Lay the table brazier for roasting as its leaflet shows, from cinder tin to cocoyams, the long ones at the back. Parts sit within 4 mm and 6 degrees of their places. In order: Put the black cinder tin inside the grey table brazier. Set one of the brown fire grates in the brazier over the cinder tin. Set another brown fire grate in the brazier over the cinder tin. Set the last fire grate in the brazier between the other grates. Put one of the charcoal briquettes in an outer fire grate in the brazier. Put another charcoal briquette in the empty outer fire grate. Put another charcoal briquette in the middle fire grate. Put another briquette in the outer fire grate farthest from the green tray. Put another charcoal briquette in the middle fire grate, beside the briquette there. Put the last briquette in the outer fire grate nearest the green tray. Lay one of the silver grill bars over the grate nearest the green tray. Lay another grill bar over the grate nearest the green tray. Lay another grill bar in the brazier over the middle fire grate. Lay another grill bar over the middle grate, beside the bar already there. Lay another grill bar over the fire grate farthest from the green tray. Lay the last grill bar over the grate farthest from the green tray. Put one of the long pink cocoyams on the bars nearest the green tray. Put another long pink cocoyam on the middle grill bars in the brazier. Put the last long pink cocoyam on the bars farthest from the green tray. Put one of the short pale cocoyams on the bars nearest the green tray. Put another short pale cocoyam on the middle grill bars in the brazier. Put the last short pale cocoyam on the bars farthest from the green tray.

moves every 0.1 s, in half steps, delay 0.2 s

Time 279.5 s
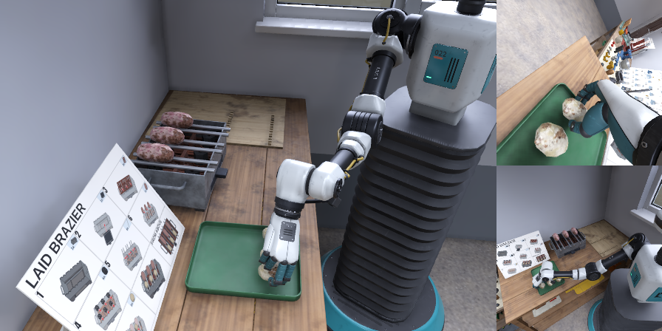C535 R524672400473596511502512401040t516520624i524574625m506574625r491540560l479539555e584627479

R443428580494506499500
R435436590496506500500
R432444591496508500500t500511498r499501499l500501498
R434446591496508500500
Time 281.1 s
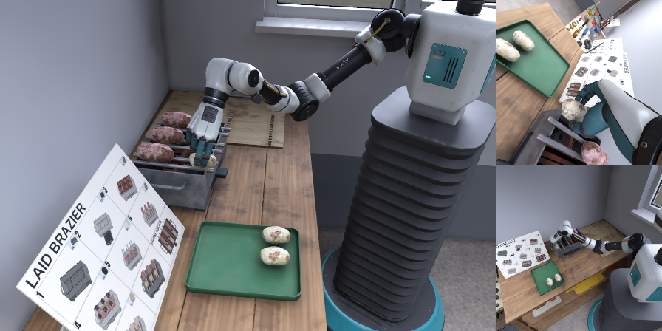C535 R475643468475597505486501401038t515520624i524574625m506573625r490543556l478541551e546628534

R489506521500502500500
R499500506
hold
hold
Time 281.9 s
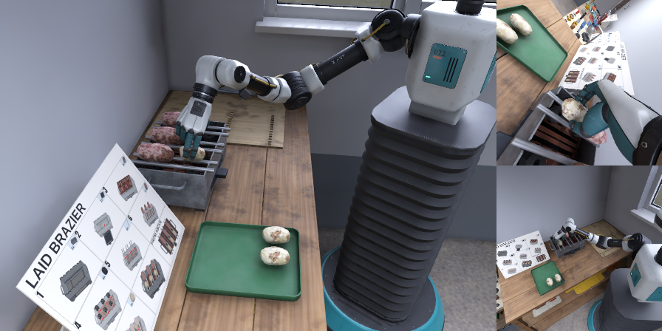C535 R469646477475597504485500401038t515520624i524574625m506573625r490543556l478541551e544627540

R504520500
hold
hold
hold
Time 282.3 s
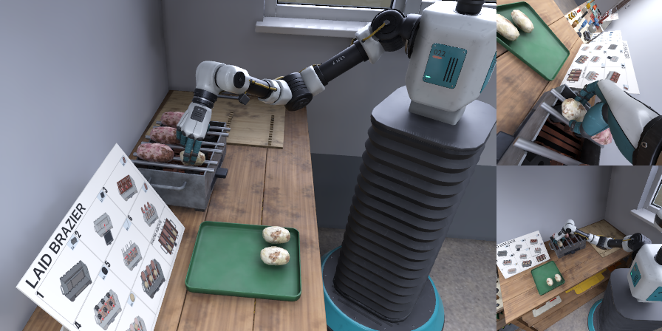C535 R469650477475597504485500401038t515520624i523574625m506573625r490543556l478541551e545628540

Rt501508499i500496500
R503498499t500503500i500499500m500499500
Rt500499500i500501500m500501500
Rt500497500i500503500m500504500
Rt500496500i500505500m500505500
R502498501t500495500i500505500m500506500r500498504l500500503
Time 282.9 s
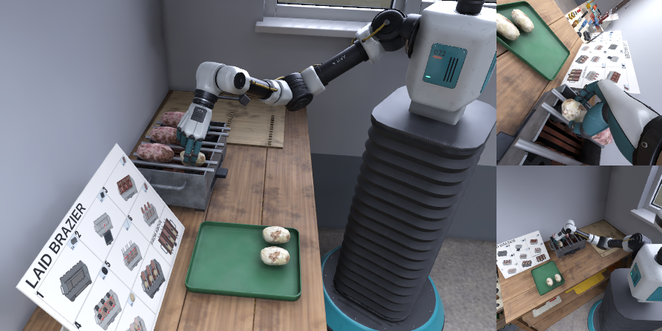C535 R470650477475597504485500401044t514517624i524576625m506576625r490543556l478541551e545628540

Rr500499504l500499503
Rt501498500m500502500r500498507l501498506
R504492502l500499504
R502482501r500500503l500500503
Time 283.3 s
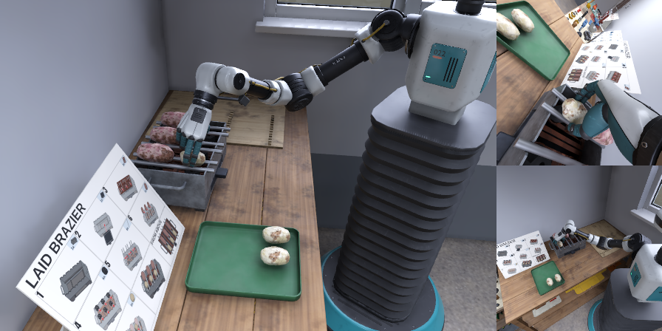C535 R469650477475597504485500401052t515513624i524580625m506580625r490541560l478540554e545629540

R503468499r500500502l500500502
R507448494500498500500r500500502
R516438487499498497500
R537444464499498493500r500500502l501500501
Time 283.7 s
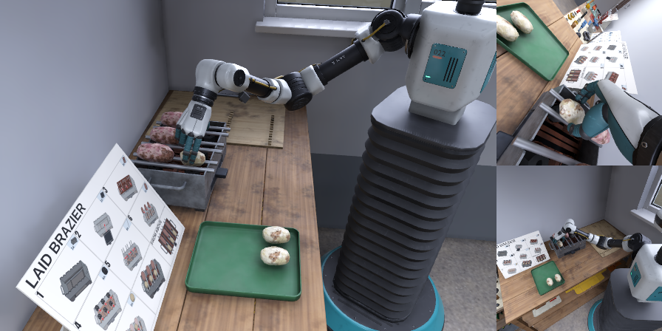C535 R469646476475597504485500401052t515513624i524580625m506580625r490541565l478539558e544627540

R561462439498496488500
R577488418497494481500
R581510413497494477500
R581530413498494480500
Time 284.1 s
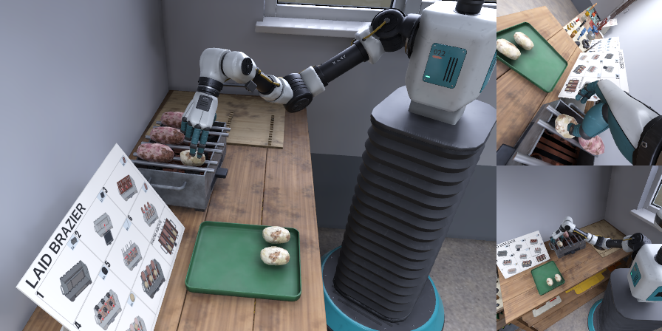C535 R481639464483599502488500401052t515513624i524580625m506580625r490541566l479539559e545627531

R580544417500496485500
R578550416500496491500
R580552415500498491500
R580552415499498493500
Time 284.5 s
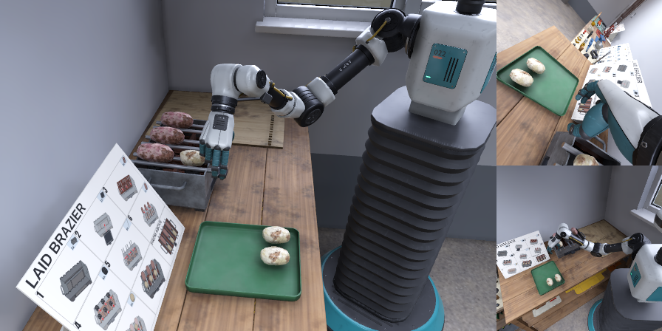C535 R494646450493600501491501400052t515513624i524580625m506580625r490541566l479539559e554633517

R580552417
R580552417500500496500
R579552419500500496500
R579552419498498495500
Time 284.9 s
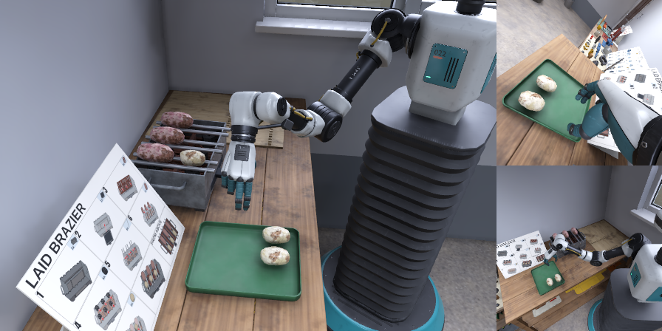C535 R509657434497600501492501400052t515513624i524580625m506580625r490541566l479539559e566638504

R577554422
R563550436
R546542455500500500500
R524524475
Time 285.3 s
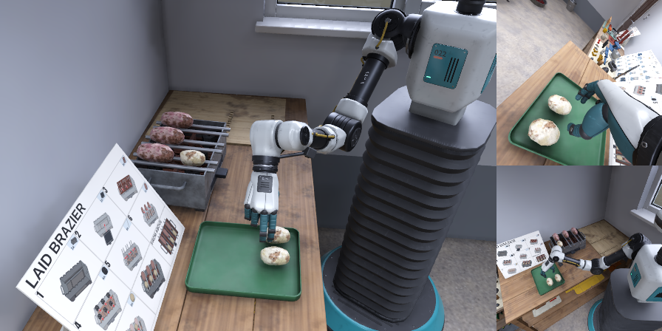C535 R523668419499600500493500400052t515513624i524580625m506580625r490541566l479539559e579639495

hold
R503498499498500499500
hold
hold
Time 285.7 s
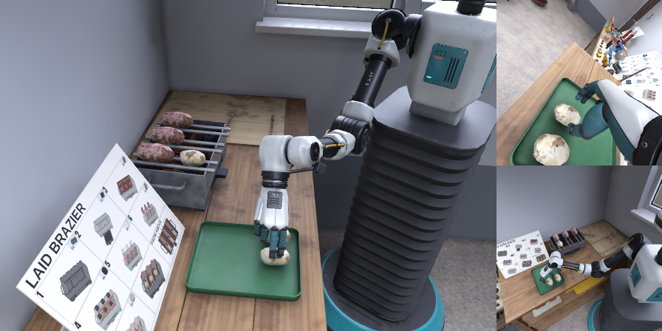C535 R525671416500600500492500400052t515513624i524580625m506580625r490541566l479539559e581639493

hold
R504520502t500499500i500501500m500501500
R504544502
R503556503
R502542501
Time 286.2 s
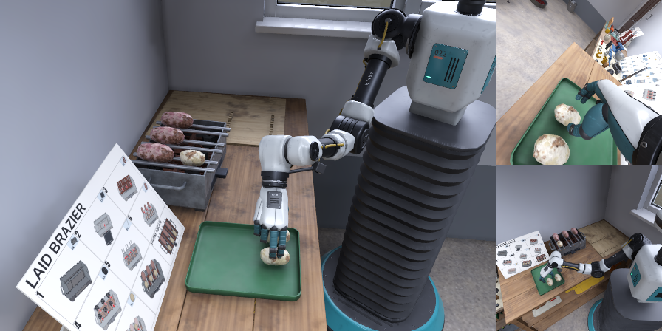C535 R526675416500600500493500400053t515512624i524581625m506581625r490541566l479539559e581640494

R502522501
hold
hold
hold
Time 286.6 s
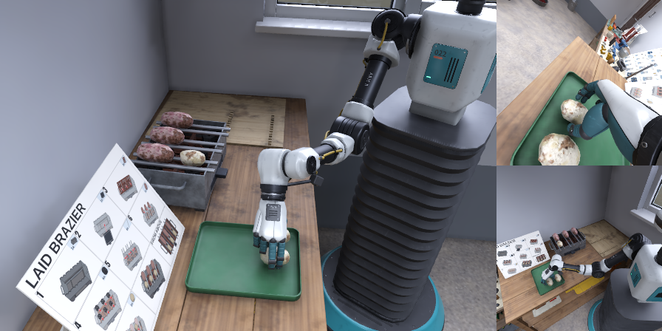C535 R526682416500600500493500400054t515512624i524581625m506581625r490541566l479539559e582641495

Rt500506500i500495500m500495500
hold
Ri500495500m500495500
Rt500504500i500495500m500495500
Rt500499500i500499500m500495500
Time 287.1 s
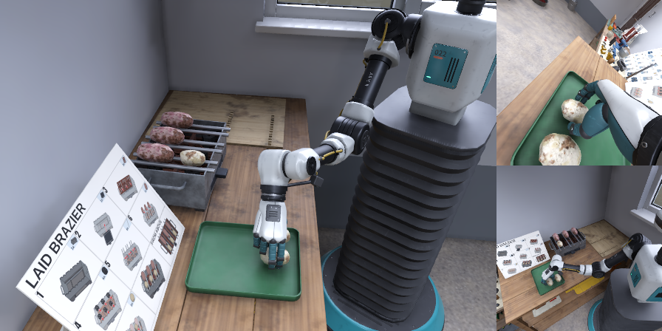C535 R526681416500600500493500400045t515517624i524577625m506577625r490541566l479539559e582641495

Rt500501500m500499500
Rt500507499i500498499m500499499r500500498l500500499
Rt501512498i500495499m500498499r500500497l500500497
R502490501t501512498m500496498
R502476501t501511499i499494500m500494499r500500497l501500498
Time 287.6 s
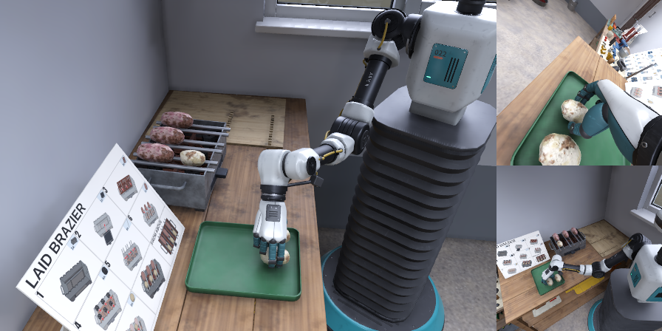C535 R526681416500600500493500400042t515518624i524575625m506575625r490541565l479540558e582641495

R501456503i499493499r500500497l501501498
R499436506l501501498
R490424524t500511498r500500497l500500498
R475420548l500500498
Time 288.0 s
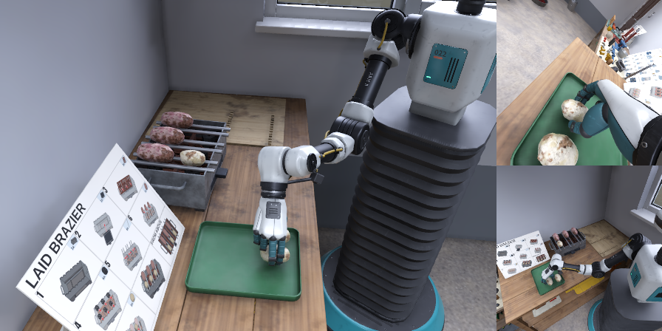C535 R525677416500600500492500400040t515519624i524574625m507574625r490541562l479540555e581640494

R462426573502502501500r500500497l500500498
R454434587
R452442595501502498500t501511498r500501498l500501498
R451448599
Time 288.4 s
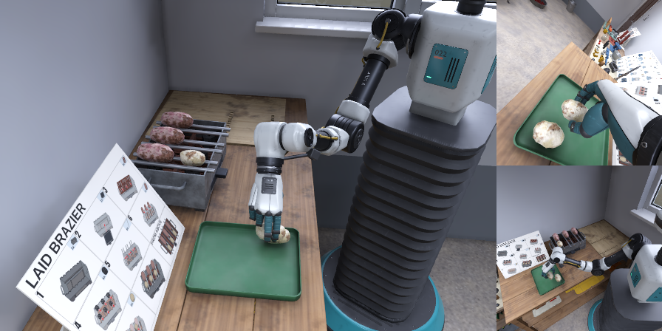C535 R520663426499600500492500400040t515519624i524574625m507574625r490540559l479540553e574641501

R450452600
R451454599500502500500r499501499
R452454601
R455456603
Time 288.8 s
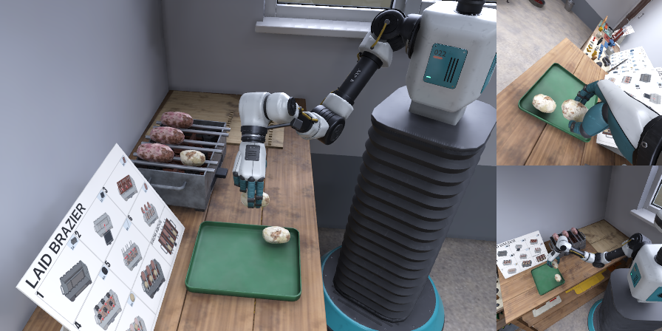C535 R510654445500600500491500400040t515519624i524574625m507574625r491541557l479541551e562640518

R455458605
R456460605500502500500
R455462605
R453466604500504500500
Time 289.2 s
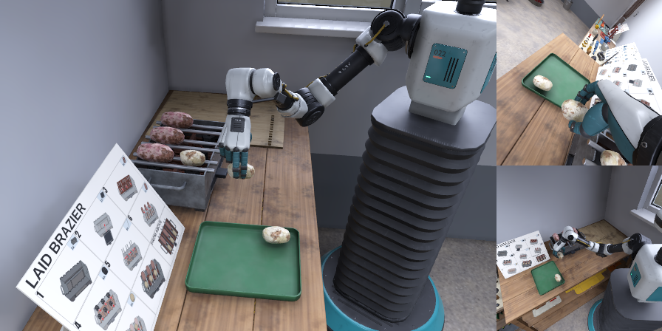C535 R501646464500600500490500400040t515519624i524574625m507574625r490542557l479541551e550633541

R445472602
R435480598500504500500
R426492590
R418502582500504500500
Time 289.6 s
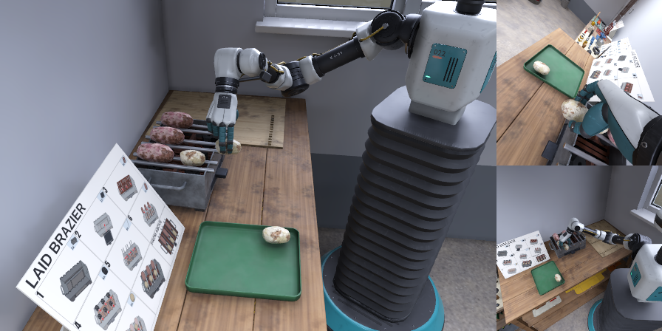C535 R491641484500600500488500401040t515519624i524574625m507574625r490542557l479541551e543618564

R426514566
R443522547
R467522527502502501500
R486514511
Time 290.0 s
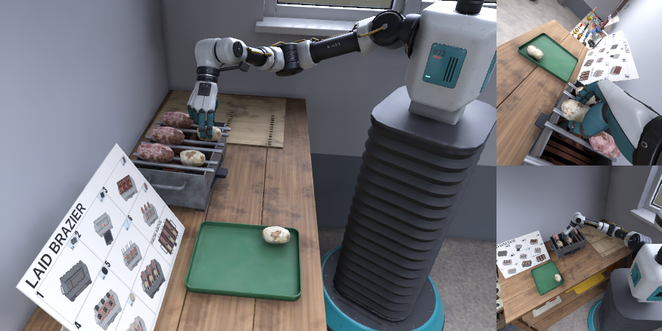C535 R476642499500600500486500401040t515519624i524574625m507574625r490542557l479541551e541612568

R498502504
hold
hold
R502502501
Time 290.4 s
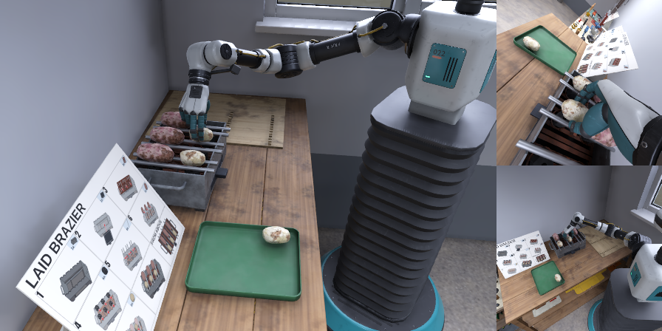C535 R473646501500600500485500401040t515519624i524574625m507574625r490542557l479541551e541613566

R504508502
R504520502
R504524502
R502518501
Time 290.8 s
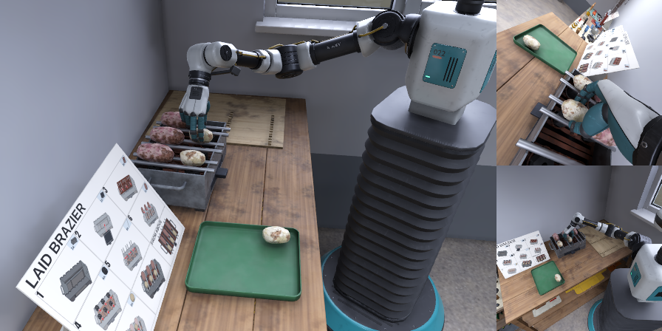C535 R473648502500600500485500401040t515519624i524574625m507574625r490542557l479541551e541613567

R503506499
hold
R504496500
hold
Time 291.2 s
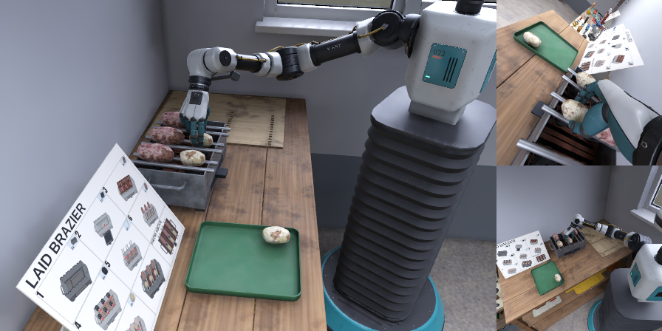C535 R473651502500600500485500401040t515519624i524573625m507574625r490542557l479541551e541614566

Rt502511498i499495499r500501499l500501500
hold
Rt501505499i500497499m500497499
Rt499500500i501500500m500499500r500499500l500499500
Rt499498500i500502500m500502500
Rt499496500i500504500m500504500
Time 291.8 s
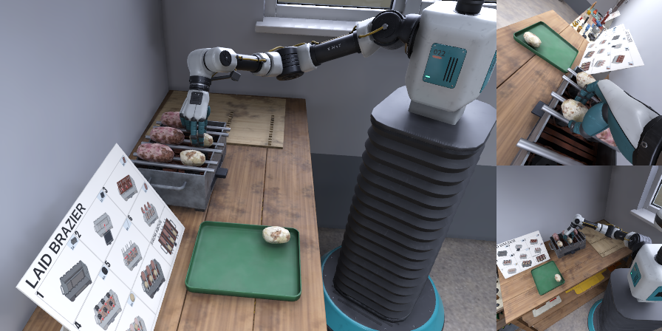C535 R473651502500600500485500401041t516518624i524574625m507574625r490543556l478542551e541614566

Rt500495500i500505500m500506500r500499502l501499502
Rr500499504l501498503
Rt500499500l501499505
Rr500499506l500499503
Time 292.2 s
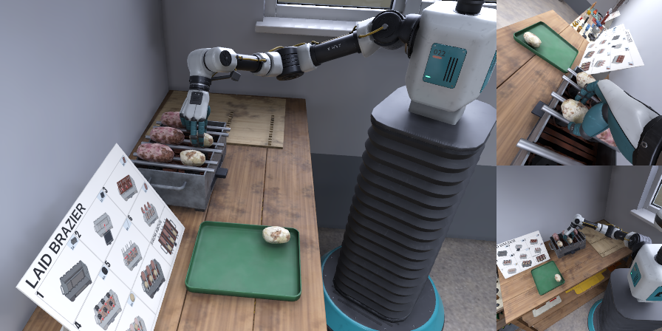C535 R473651502500600500485500401050t515514624i524579625m507579625r490541557l478541552e541614566

R503490499
R503476499r500500504l500500502
R505460498r500500502
R509444495r500500502
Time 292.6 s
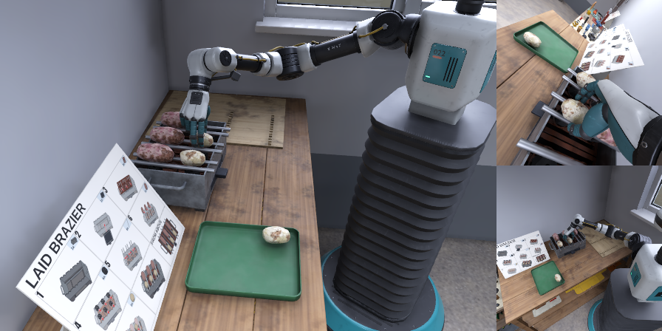C535 R473650502500600500485500401052t515513624i524580625m507581625r490540564l478539556e541614566

R520442478r500500501l500500502
R540448452503500499500
R560464426505498498500
R571478411507496499500l501500501
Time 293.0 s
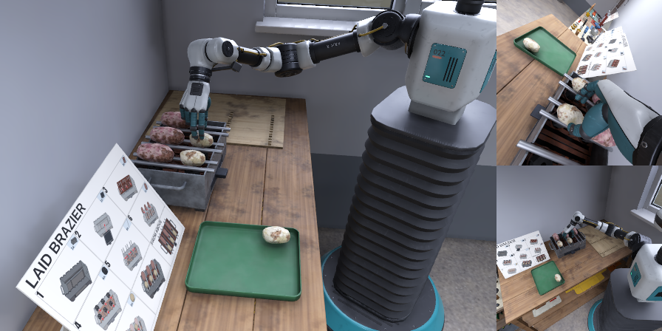C535 R475641499500600500485500401052t515513624i524580625m507581625r490540566l478539558e540612565

R575498408509496500500
R574522410509496500500
R572540415507496499500
R571548417504496500500
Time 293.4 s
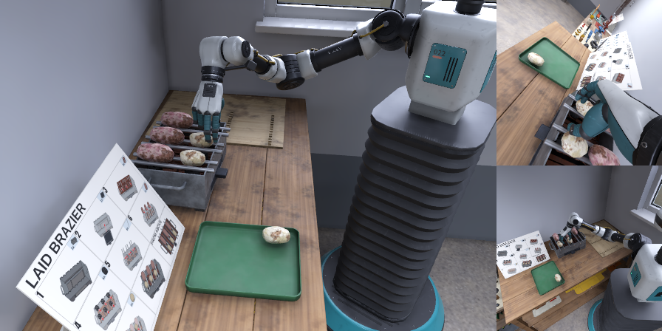C535 R487638483501600506487506401052t515513624i524580625m507581625r490540566l479539559e543624550

R571550417504498500500
R571550417504498500500
R572548415
R572548415
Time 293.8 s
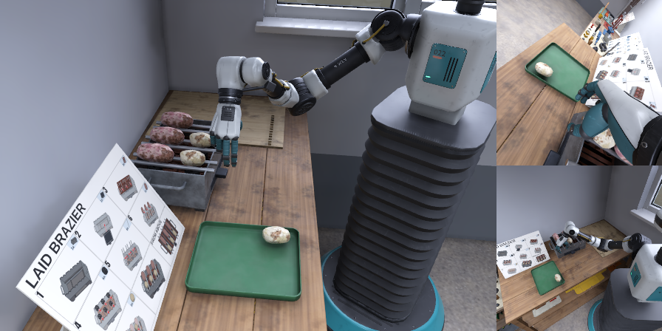C535 R500648467501600509489509401052t515513624i524580625m507581625r490540566l479539559e553636532

R571548417502498501500
R570550419
R570550419502498501500
R568552418502500501500
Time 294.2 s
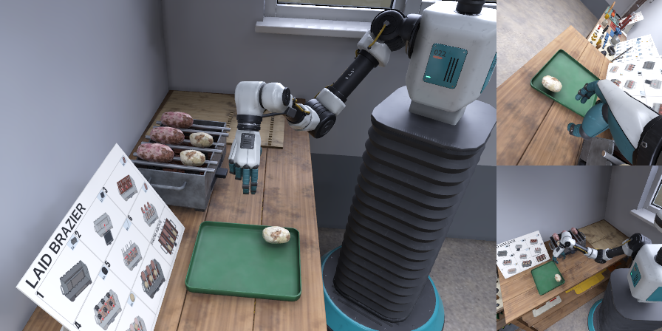C535 R513658451501599511490511401052t515513624i524580625m507581625r490540566l479539559e567643515

R561548430
R547542446502500501500
R529530469
R515516487
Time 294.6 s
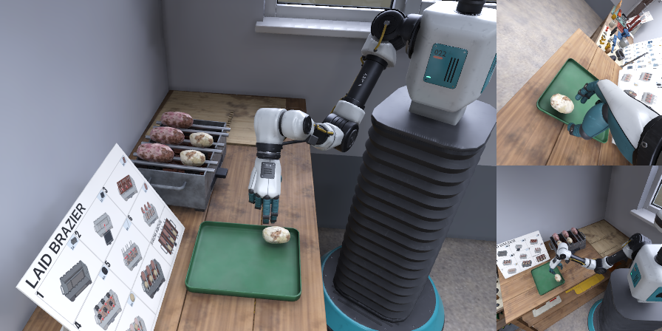C535 R525668437501599512490512401052t515513624i524580625m507581625r490540566l479539559e580645503

hold
hold
hold
R503496499
